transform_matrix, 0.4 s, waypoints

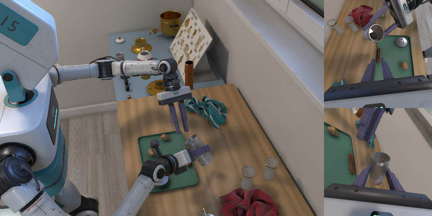R 633 -38 108, 75 54 -38, 61 -37 70, 57. L 589 83 114, 10 -53 -84, -97 -22 3, 23. Base. Camera 386 -878 1053, 10 76 -64, 98 -17 -4
right matrix: -0.237 0.613 0.753 0.633 0.759 -0.367 0.538 -0.038 0.606 0.699 -0.379 0.108; gripper: 0.057
left matrix: 0.201 -0.975 0.099 0.589 -0.818 -0.223 -0.530 0.083 0.538 0.025 -0.842 0.114; gripper: 0.023
base: 0.000 0.000 0.000

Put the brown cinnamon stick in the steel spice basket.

right matrix: -0.237 0.613 0.754 0.633 0.758 -0.368 0.538 -0.038 0.607 0.699 -0.377 0.108; gripper: 0.049
left matrix: -0.001 -1.000 -0.003 0.596 -0.810 0.003 -0.586 0.092 0.586 0.001 -0.810 0.062
